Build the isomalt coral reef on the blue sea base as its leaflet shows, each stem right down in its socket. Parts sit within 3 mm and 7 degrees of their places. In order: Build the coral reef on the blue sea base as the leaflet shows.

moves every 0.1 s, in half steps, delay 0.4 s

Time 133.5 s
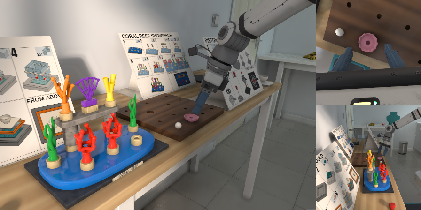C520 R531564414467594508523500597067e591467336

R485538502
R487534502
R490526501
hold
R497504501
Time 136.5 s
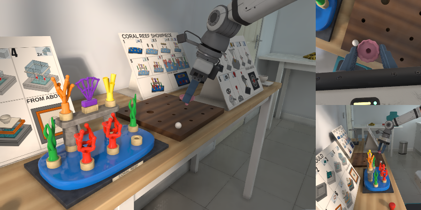C520 R521552407467594508524499597046e592467332

R418532411
R424554420
R442574437
R460584457
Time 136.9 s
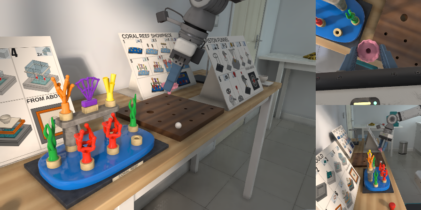C520 R506541390467594509525499597046e594466327

R480572479
R493552491
R501526498
hold
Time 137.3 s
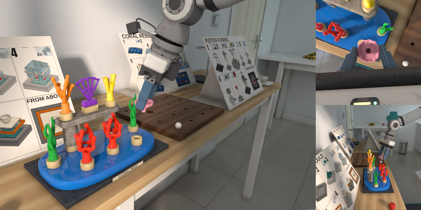C520 R491550375468594509526500597046e589467329

hold
hold
R500502500
R498506499
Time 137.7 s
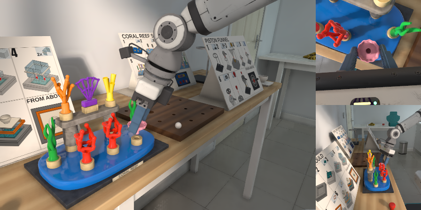C520 R488561372467594509526500597046e584467331

R499510497
R499512497500502500500
R500512500
R500510500
R500510500
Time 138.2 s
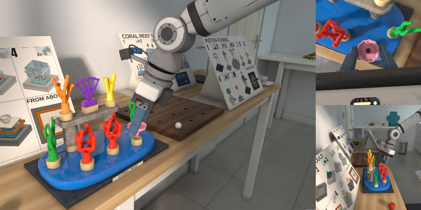C520 R488562372467594509526500597046e584468331

R500510500
R500512500
R500512500
R500510500
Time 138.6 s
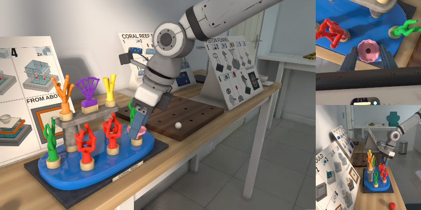C520 R488564371467594509526500596046e583468331

hold
hold
R500502500500500500513
R500500500
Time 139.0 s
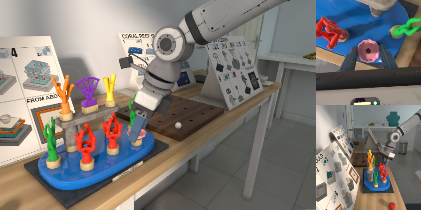C520 R488567371467594509527500596046e582468332

hold
hold
hold
R505486499
R511470497500500500481
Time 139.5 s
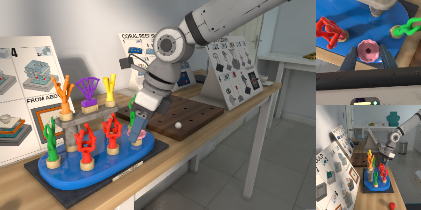C520 R488567371467594509527500596050e582468332

R521448501
R531434507499500497500
R548428524497504493500
R564434545497510489500
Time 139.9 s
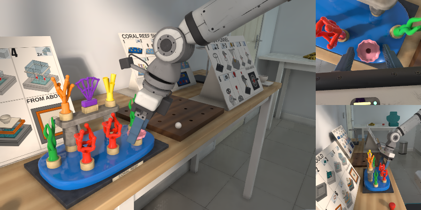C520 R488566371467594509527500596059e582468332

R575454566496518488500
R579478578496522488500
R579508582498524492500
R574536579500522496500
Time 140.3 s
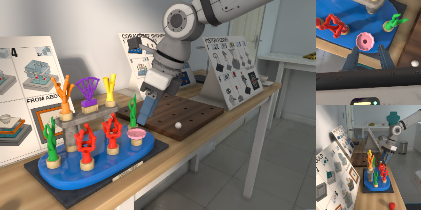C520 R495554373469595509527500596040e590467328

R558558567501516498500
R538566553502510501500
R517558534
R505542515
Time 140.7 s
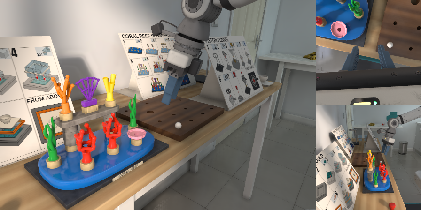C520 R510548387476597510540501592040e594466327

R500524504
hold
hold
hold
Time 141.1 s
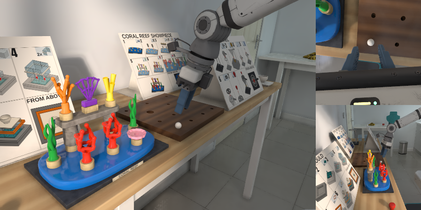C520 R518560398477597512547501588040e591467330

hold
R497510501
R495522504
R491536507
R491540507500502500500
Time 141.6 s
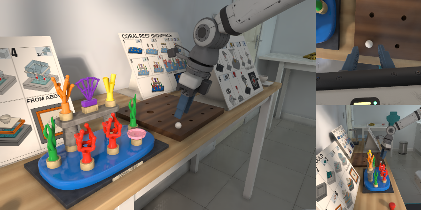C520 R518563399477597512547500588040e590467332

R491536504
R493526503
R496512502
hold
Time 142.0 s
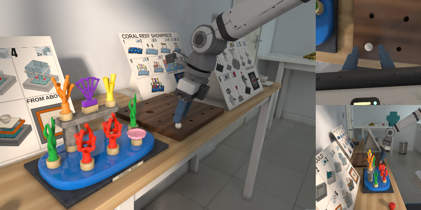C520 R517568400477597512547500588040e588467334

R500500500
R500500500500500500476
hold
hold
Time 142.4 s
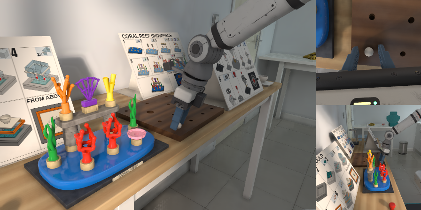C520 R516572400477597512548500588040e585468337

hold
hold
hold
hold
R500500500500500500496
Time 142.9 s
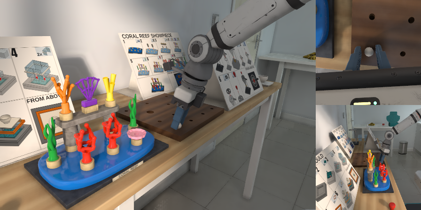C520 R516572400477597512548500588025e585468337

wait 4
R500486500
R500470500
R499450497
R494436494
R478416478
R459404459
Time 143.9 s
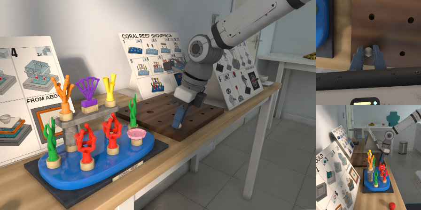C520 R516572400477597512548500588019e585468336

R438414437500502500500
R422436420
R412472410497502501500
R410506409497502501500
